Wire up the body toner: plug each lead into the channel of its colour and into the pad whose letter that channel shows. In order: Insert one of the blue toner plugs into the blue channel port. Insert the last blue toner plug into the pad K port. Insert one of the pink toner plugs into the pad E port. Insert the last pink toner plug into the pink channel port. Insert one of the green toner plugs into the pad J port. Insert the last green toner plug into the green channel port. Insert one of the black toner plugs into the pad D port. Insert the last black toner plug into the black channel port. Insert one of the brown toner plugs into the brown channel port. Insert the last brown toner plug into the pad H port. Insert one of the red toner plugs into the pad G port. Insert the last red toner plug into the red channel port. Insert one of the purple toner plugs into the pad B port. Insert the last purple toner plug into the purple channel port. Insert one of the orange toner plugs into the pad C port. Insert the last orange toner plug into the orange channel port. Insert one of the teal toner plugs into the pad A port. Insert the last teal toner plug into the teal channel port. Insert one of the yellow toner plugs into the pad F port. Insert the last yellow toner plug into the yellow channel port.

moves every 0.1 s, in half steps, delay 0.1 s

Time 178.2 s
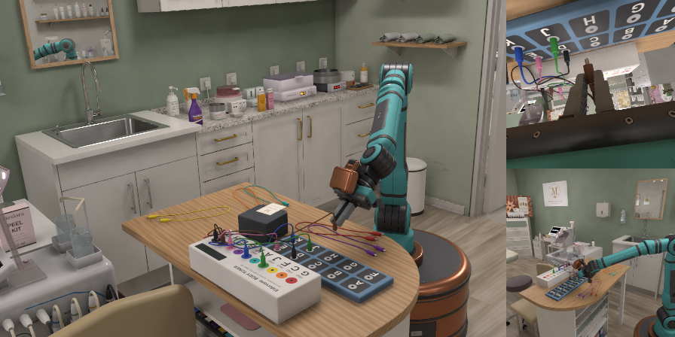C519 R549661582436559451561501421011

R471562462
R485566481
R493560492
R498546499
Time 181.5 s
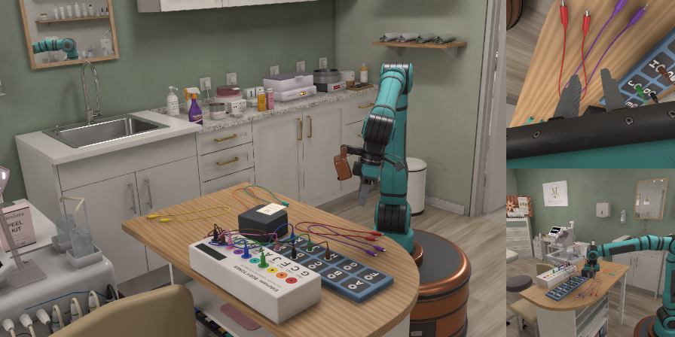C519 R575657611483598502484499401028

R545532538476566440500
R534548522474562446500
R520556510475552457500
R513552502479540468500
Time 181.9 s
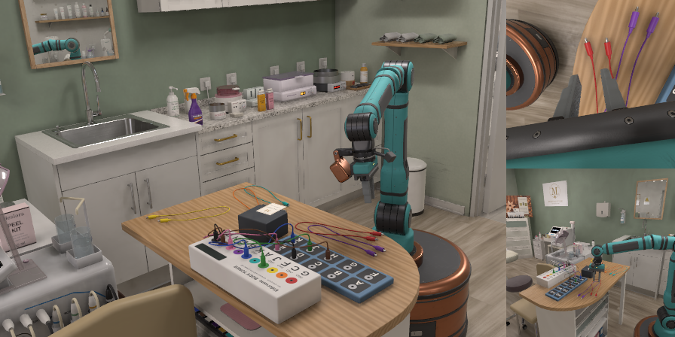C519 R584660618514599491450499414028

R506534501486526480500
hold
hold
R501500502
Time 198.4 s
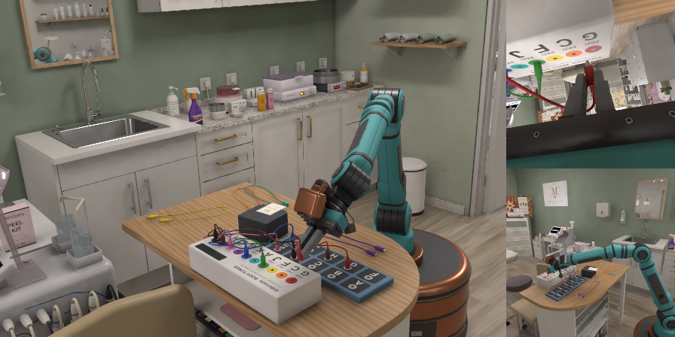C519 R520656533437558449563500422012

R500496503
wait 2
R489496488
R478498472
R465504457
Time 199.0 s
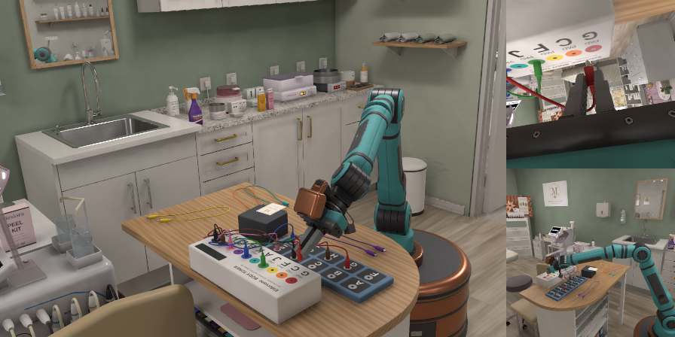C519 R519656532437558449563500422012

R462514452
R470522463
R482530481
R494532495
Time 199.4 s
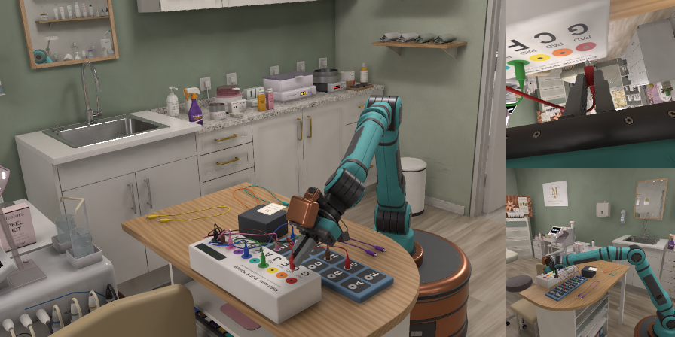C519 R514660525437558449563500422012

R499528502
R499526502
R499524502
R499522502
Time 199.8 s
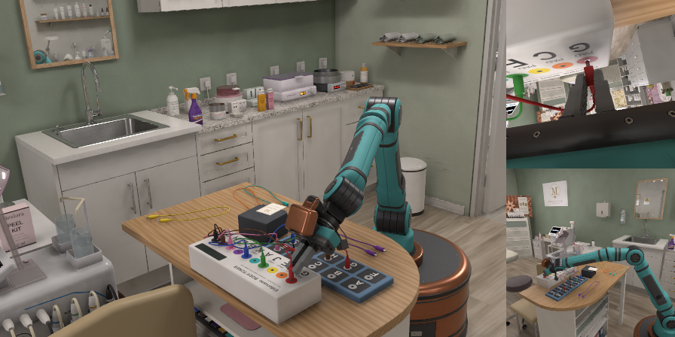C519 R514664525437558449563500422012

R499522502
R499520502
R499518502
hold
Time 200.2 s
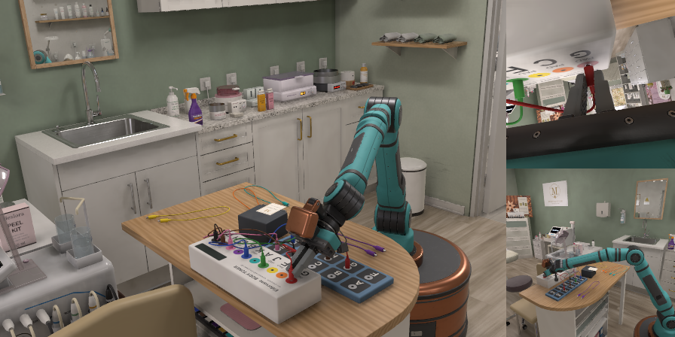C519 R514666525436557448563500422012

hold
R499504502
R499500502501500498510
R499500502501500498507
hold
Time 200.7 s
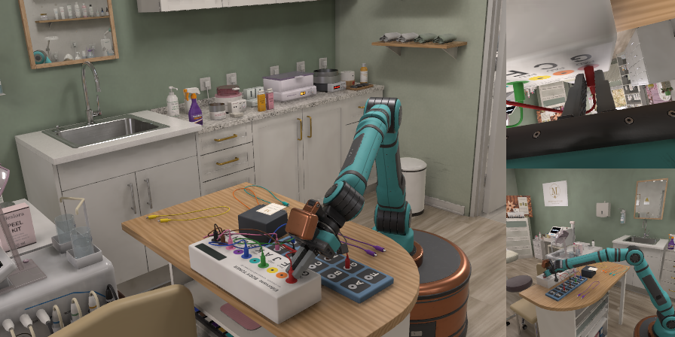C519 R514666524436557449563500422022

hold
R505488507
R516474515501502498500
R530452529504506495500
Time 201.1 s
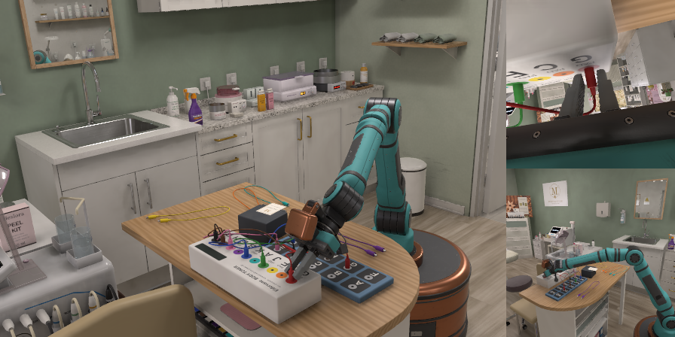C519 R514666525437558449563500422019

R542432544510522485500
R549424557515538474509
R561444576522554461500
R577474593525564452500
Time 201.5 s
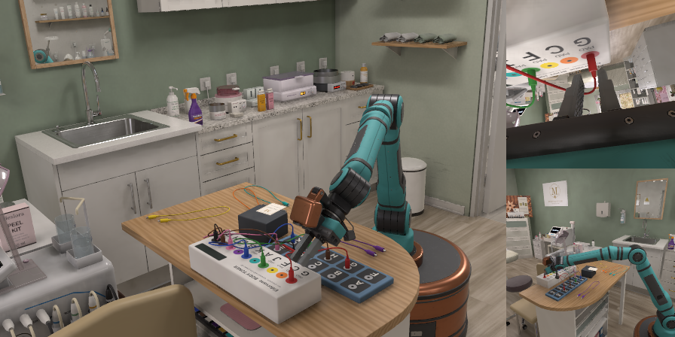C519 R519657531436565459553499415028

R592502610522568446500
R602516618518570442500
R608524621512572441500
R612526621509572440500
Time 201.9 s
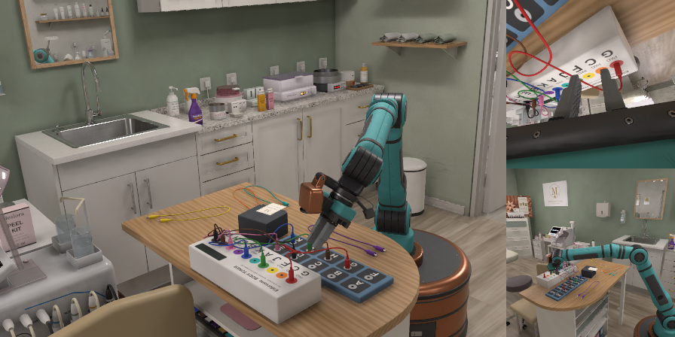C519 R531656544445582485524498403028

R613528620503572440500
R614526618497572440500
R615526615491572438500
R617524613485572439500
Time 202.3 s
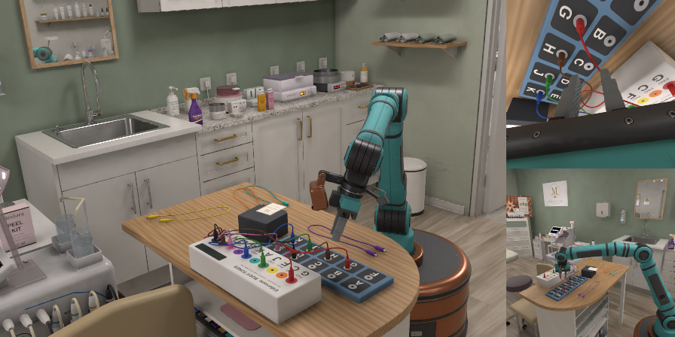C519 R550661565476597503481498402028

R615524610478572442500
R613522607475572445500
R607520598470568450500
R596518590469564455500
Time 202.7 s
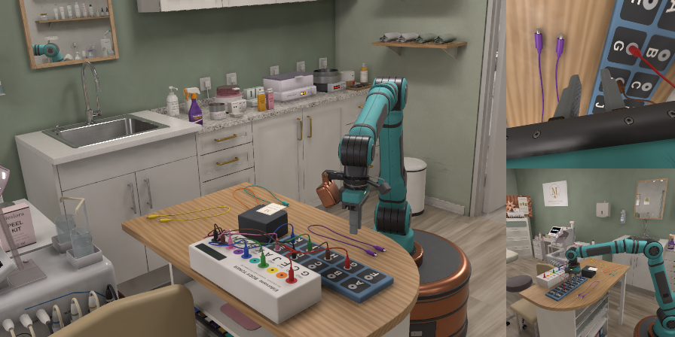C519 R566665579502600497450499414028

R578516575473554465500
R560512559476542475500
R537506537485528484500
R520502520
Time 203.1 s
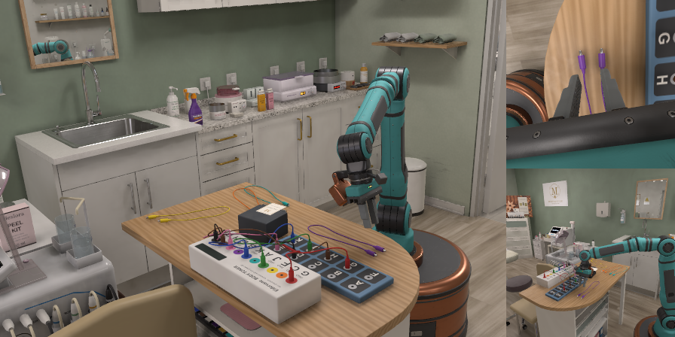C519 R580668592520595477424500435028

hold
hold
hold
R507518498487498490500
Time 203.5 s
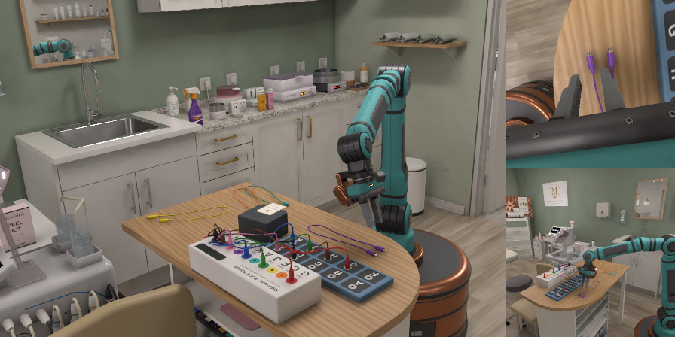C519 R581668593521594474421500438028

R511542493475498480500
R514570488465498473500
R513582487463498473500
R510580490471498479500
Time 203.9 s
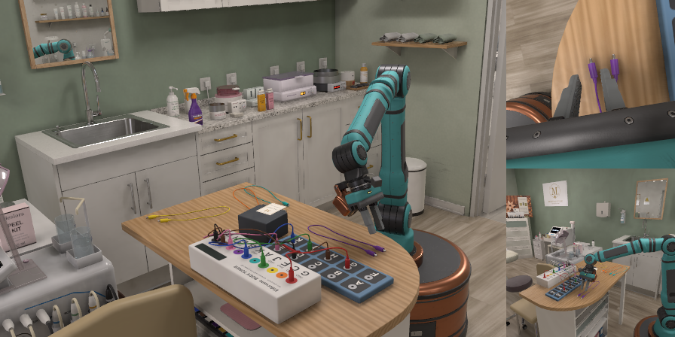C519 R583675592530588463422501437028

R508568496480500486500
R503546500
R502526501497500497500
R500512503
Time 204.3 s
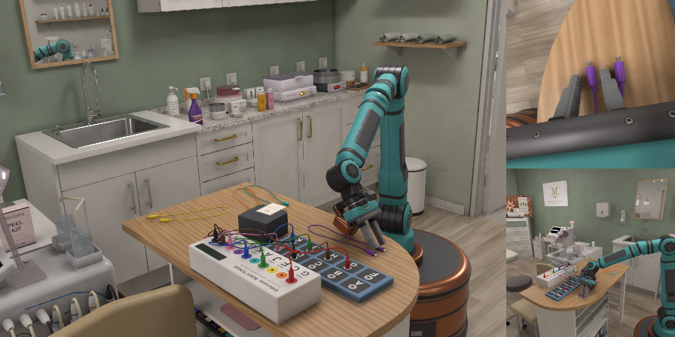C519 R584686591537581454422500437028

hold
hold
R500498503500500500472
hold
hold
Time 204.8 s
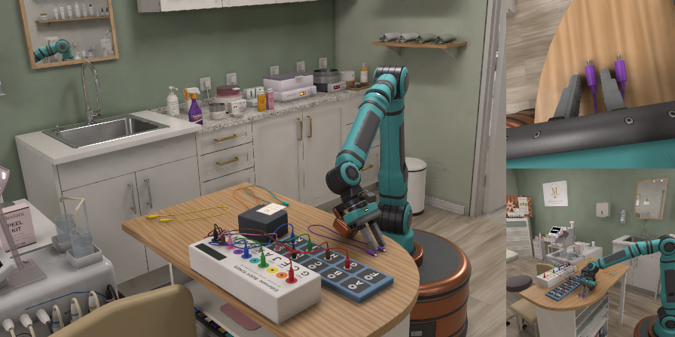C519 R584687591537581454422500437012

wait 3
R502490501
R502476501
R502452501
R500426503
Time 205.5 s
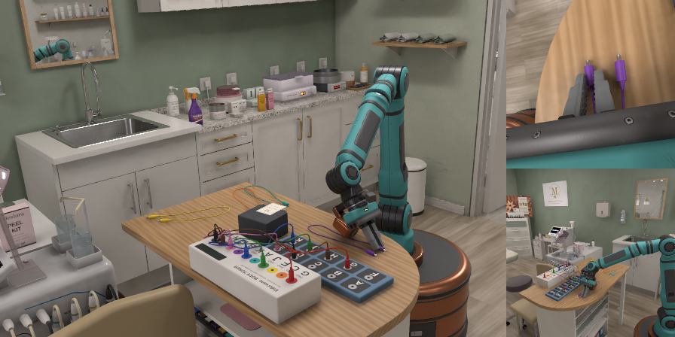C519 R584685591537581454422500437012

R500424503
R500444503
hold
hold
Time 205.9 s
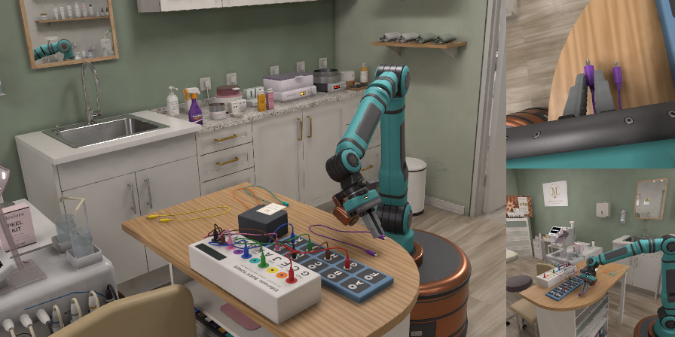C519 R584676591537581454422500437012

hold
hold
R490490487512492510500
R479482472525482523500
R465474451541470539500
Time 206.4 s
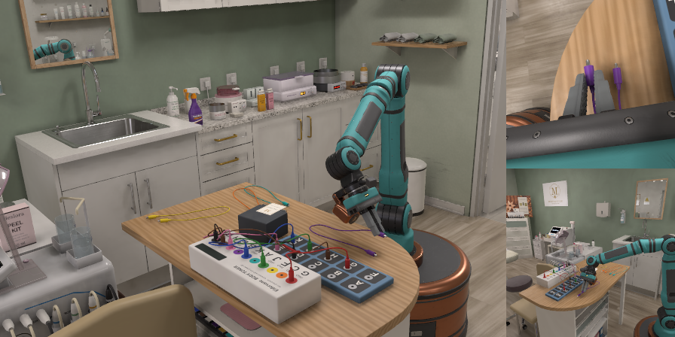C519 R584675591537581455423500436012

R455468439549462550500
R449462432553458561500
R444458426552456566500
R441454424546456571500
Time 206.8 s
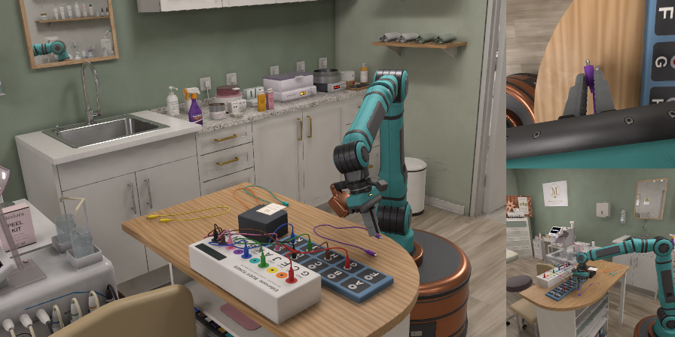C519 R578671582522596481436500423012

R439450421542456573500
R439448421537456576500
R438448420533454578500
R441454422529454582500
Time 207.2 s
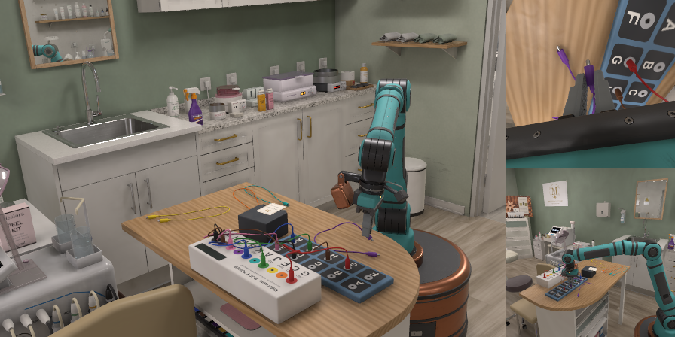C519 R569664570486599506456500410012

R443462426526454582500
R450478435519456580500
R460494447515460575500
R472510463508464564500
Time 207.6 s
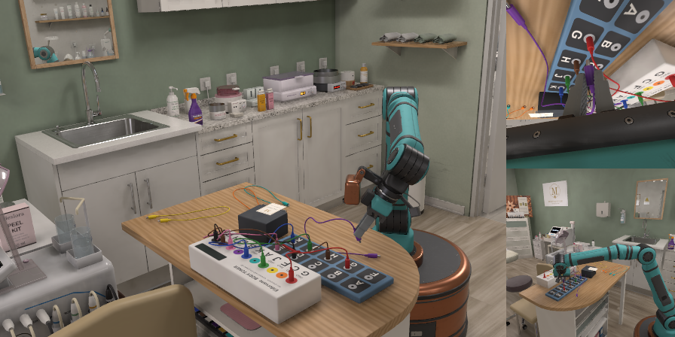C519 R560658558444582512479500402012

R484518478504472550500
R491516491502480532500
R498510498
hold
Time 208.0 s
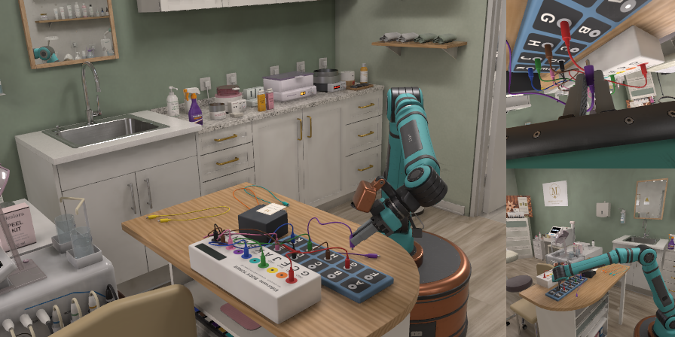C519 R556660553421561504495500400012

hold
hold
hold
R478498499
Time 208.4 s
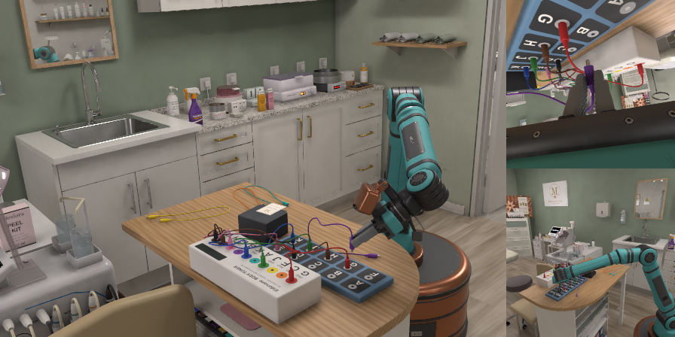C519 R556661553419559502497500400012

R456500495
R432510490
R424524486
R434544488
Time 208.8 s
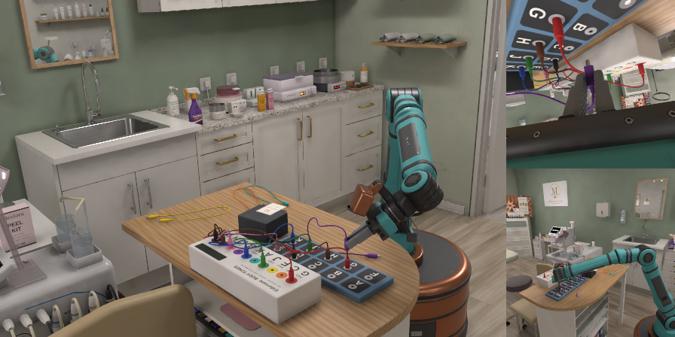C519 R550662552420560502497500400012

R452562491
R474568497
R488560500500500502500
R498546502
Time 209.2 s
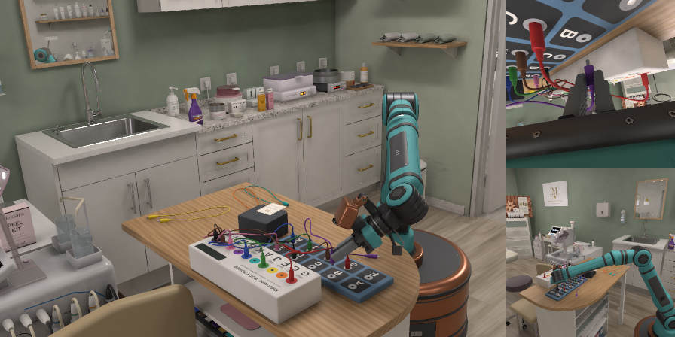C519 R542672550419559502497500400012

R500536502
R500526502
R498522504
R498522504
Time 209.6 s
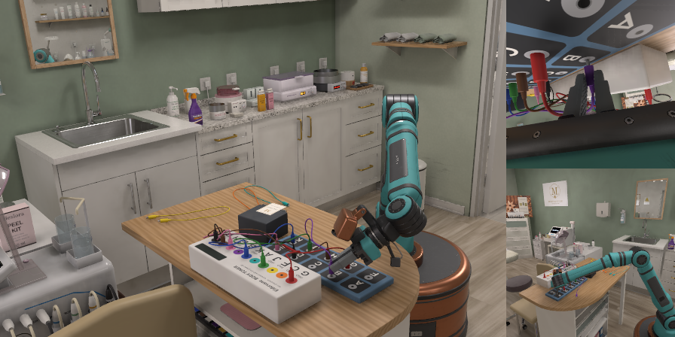C519 R542677550419559502497500400012

R498524504
R498522502
hold
hold
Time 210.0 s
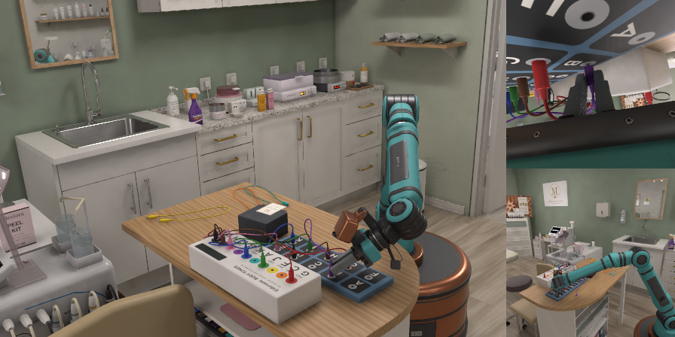C519 R542679550418558502498499400012

hold
hold
R498504504
R498498504500500496510
R498498504500500496507
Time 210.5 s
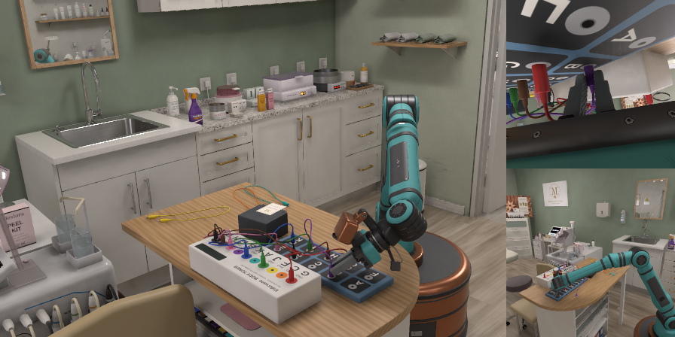C519 R542679550419558502497500400017

hold
R500490504
R504488504
R520472501500502496500
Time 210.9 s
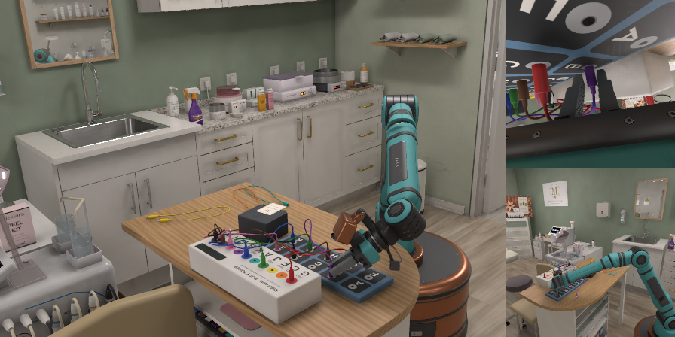C519 R542679550419559502497500400019

R538450503498508492500
R548418505497520474500
R546400510494532456509
R542406525490544438500
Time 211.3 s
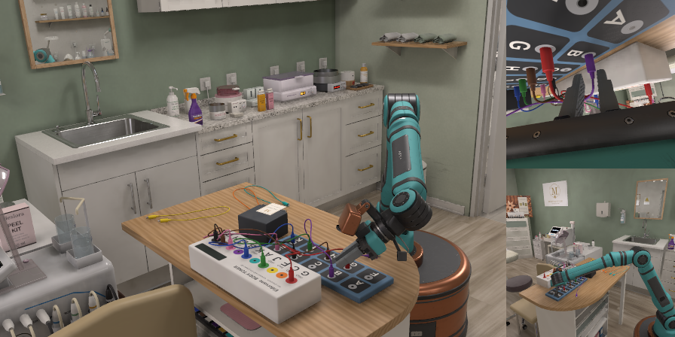C519 R548670550426567508489499401028

R541428542484550429500
R547458563479554426500
R554480579474554428500
R561500594469554430500
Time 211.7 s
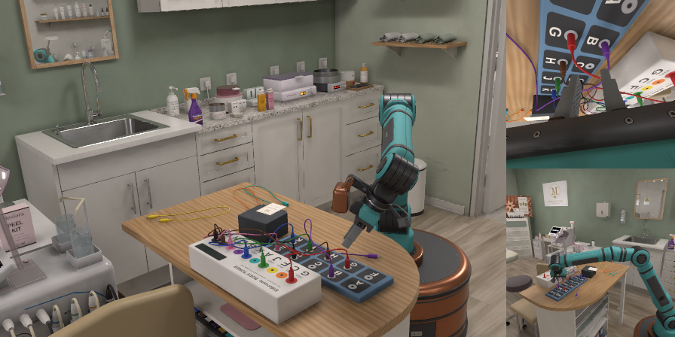C519 R553662556454587516466499406028

R565512601465554430500
R567520605459554433500
R566522605456554436500
R562522601453554442500
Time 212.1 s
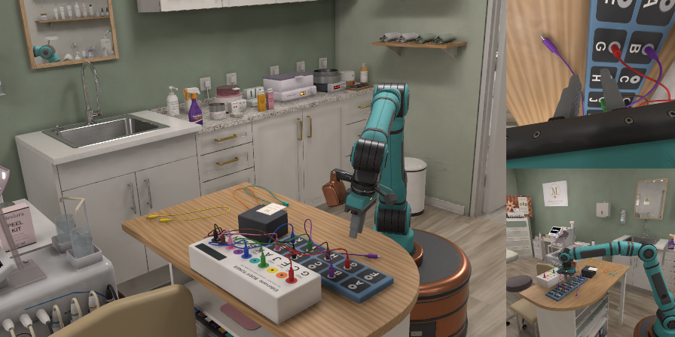C519 R564664573495600502438499422028

R556518593452550449500
R546516577458542460500
R536510561467532471500
R522506539479520482500
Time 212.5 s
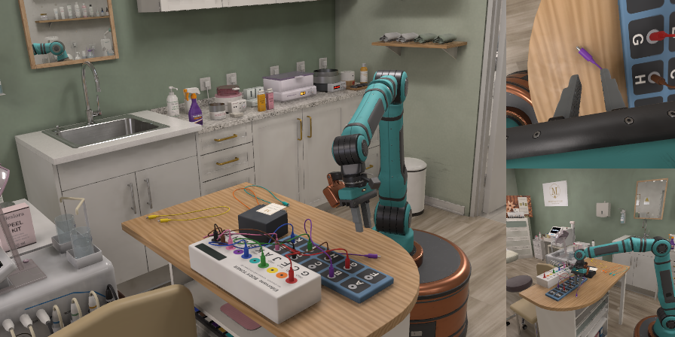C519 R572667585516597480422500438028

hold
hold
hold
hold
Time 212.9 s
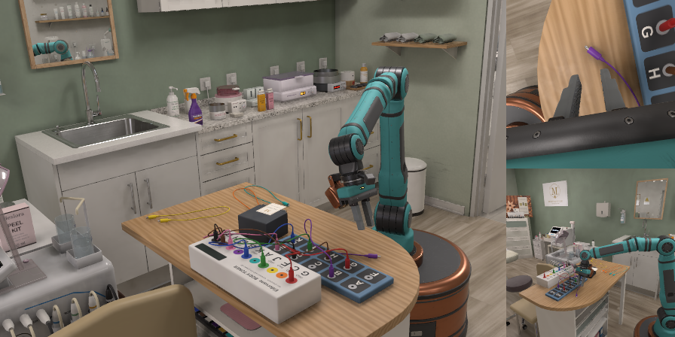C519 R574668588520594472418500443028

hold
R502506490492490494500
R506516477483480486500
R508532464475468477500
R510546457471462473500
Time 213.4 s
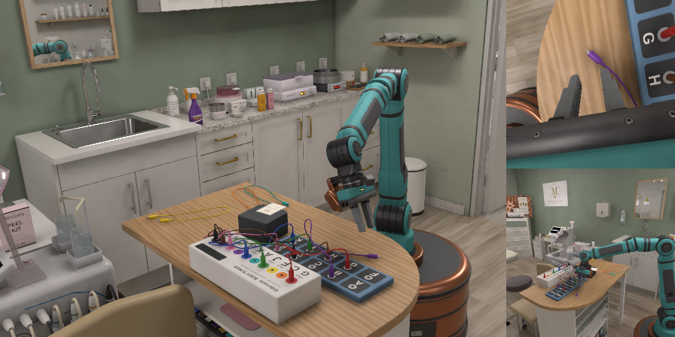C519 R574669586525592469421501438028

R509562464472464474500
R507574471477472478500
R506572483485482487500
R502562493
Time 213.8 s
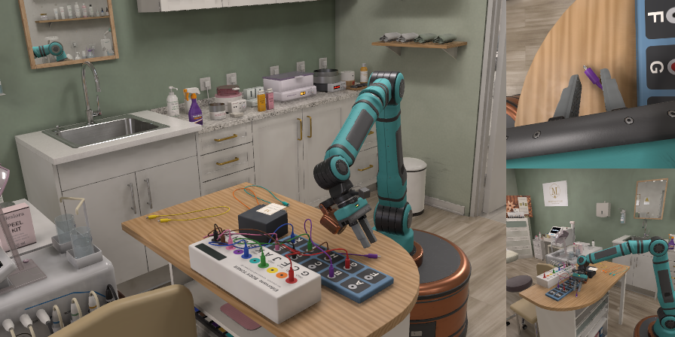C519 R576681580544582463435501424028

R502542499
R501524502499500498472
hold
R500502503500500500500
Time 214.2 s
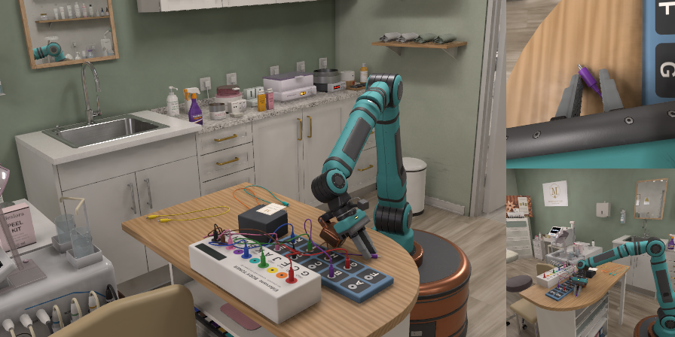C519 R576687579545581462436500423015

hold
R500498503
R500484503
R500466503
R500438503
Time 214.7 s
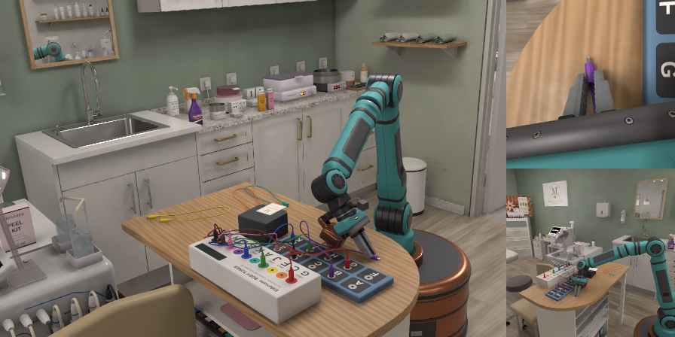C519 R576686579545581463436500423012

R500422503
R501432502
hold
hold
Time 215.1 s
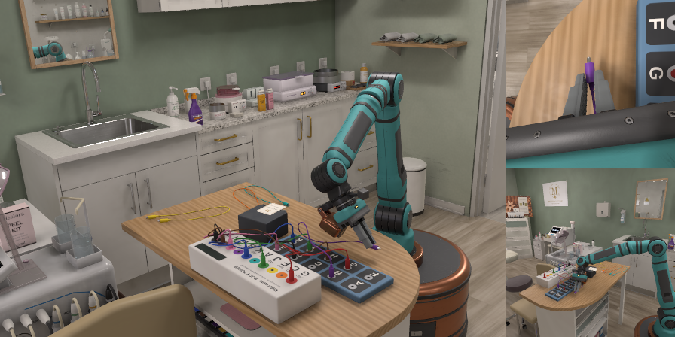C519 R576677579545581463436500423012

hold
R500496503
hold
R498482504505494506500
R498458507514484517500
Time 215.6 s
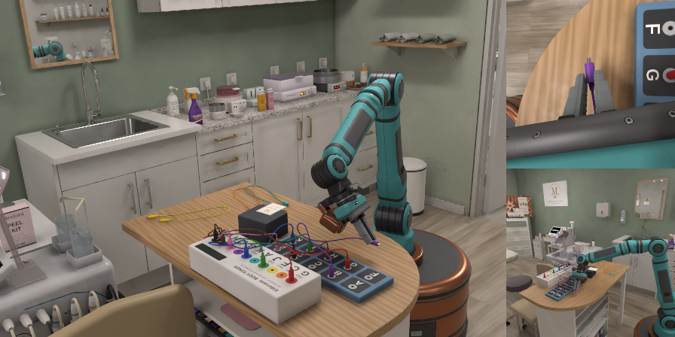C519 R576675579545581463436500423012

R486432509522470534500
R469414509530458548500
R440414506532450558500
R409428503532448565500
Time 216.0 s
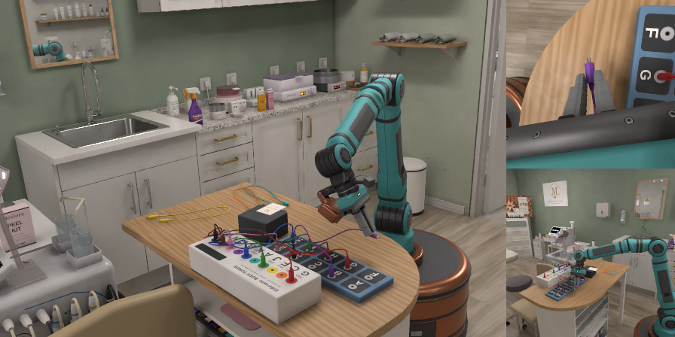C519 R573666580535591479449499414012

R382446496528446569500
R361460493524446573500
R347468488519446574500
R340472485513446575500
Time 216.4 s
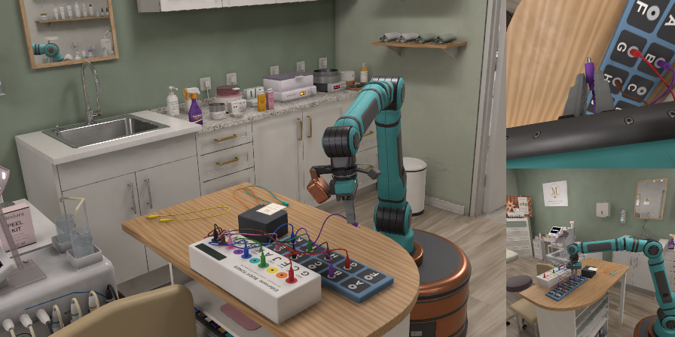C519 R556657580503600499476500403012

R337474481506444576500
R336472478500444579500
R336470476495444578500
R336470473489444578500
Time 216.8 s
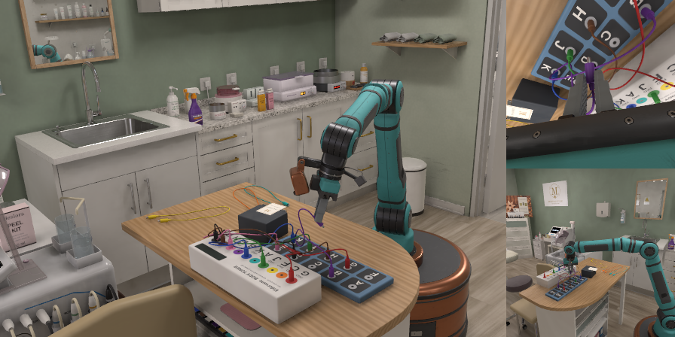C519 R534654577469595499502500400012

R342468472483446575500
R353468472480448570500
R375470474479452561500
R398476478481460548500
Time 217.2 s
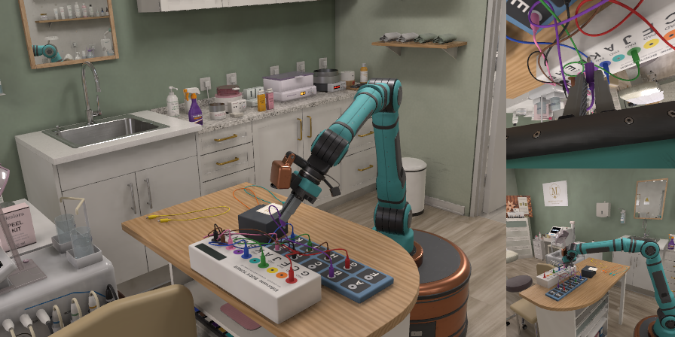C519 R509649572437575480530500405012

R430484486484472535500
R459490493489484519500
hold
hold
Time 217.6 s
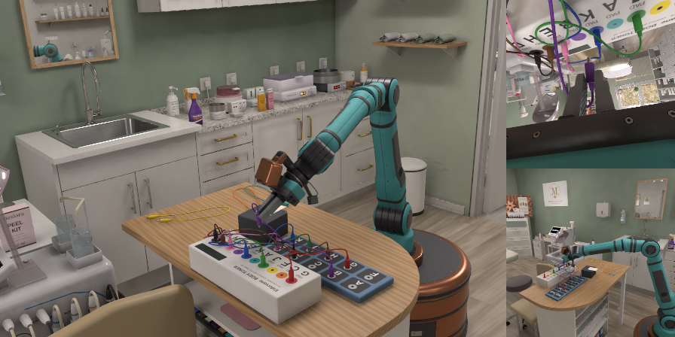C519 R495647569428557462547500412012

hold
hold
R478498499
R457500495
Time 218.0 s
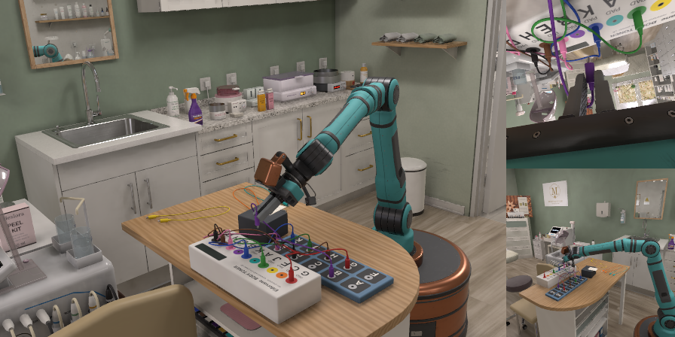C519 R495646569427557461547500412012

R433510489
R423524486
R433546489
R449562493499500502500
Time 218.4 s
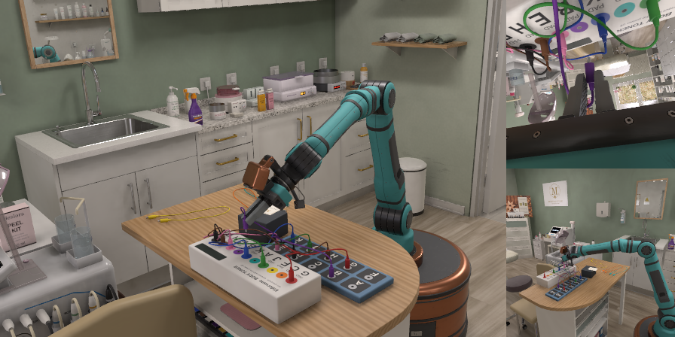C519 R485649567428557461547500412012

R471568498
R489560499
R497548501
R501534503
